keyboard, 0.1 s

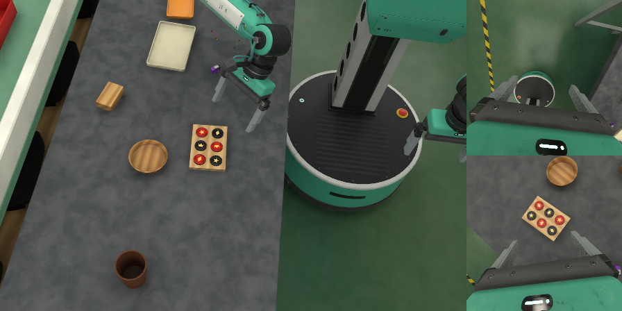R 72 1026 737, -34 88 -32, -69 0 73, 110. L 501 916 573, 0 100 0, -99 0 10, 110. Camera 1129, 6 86 51, 100 -7 0

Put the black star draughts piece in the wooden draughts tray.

R> d1
